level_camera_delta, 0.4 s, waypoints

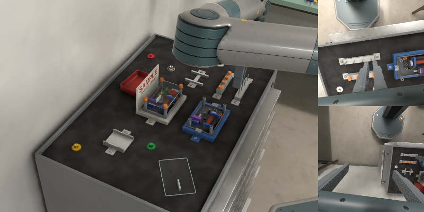R 431 442 1355, 0 100 0, -53 0 -85, 128. L 259 796 1028, 0 100 0, -45 0 -89, 12. Base. Camera 858, 2 66 75, 100 -3 0

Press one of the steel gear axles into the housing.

R500500500500500500500 L499506498 B500500500
